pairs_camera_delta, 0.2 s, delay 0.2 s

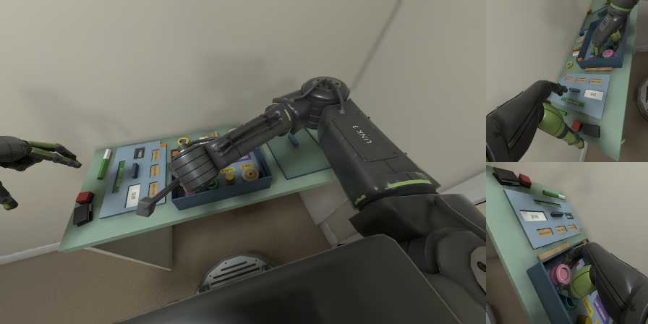R -157 64 481, 5 53 84, -72 -57 40, 37, tips 14 19 124, 24 71 125, 6 71 125, -10 43 56, -22 42 51. L -422 41 344, 0 62 78, -48 69 -54, 96, tips 15 12 123, 24 -105 124, 6 -106 125, -10 -40 66, -21 -39 60. Base. Head -15 52. Camera 1263, 0 -62 -79

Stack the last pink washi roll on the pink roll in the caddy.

R: position x=+1 y=+4 z=+5 grip=-15 thumb thumb_x=+0 thumb_y=+8 thumb_z=-1 index index_x=+0 index_y=-4 index_z=+0 middle middle_x=+0 middle_y=-4 middle_z=-1 ring ring_x=+0 ring_y=-1 ring_z=+0 little little_x=+1 little_y=-1 little_z=+1 | L: thumb thumb_x=+0 thumb_y=+0 thumb_z=+0 index index_x=+0 index_y=+0 index_z=+0 middle middle_x=+0 middle_y=+0 middle_z=+0 ring ring_x=+0 ring_y=+0 ring_z=+0 little little_x=+0 little_y=+0 little_z=+0 | base forward=+0 left=+0 turn_left=+0.0
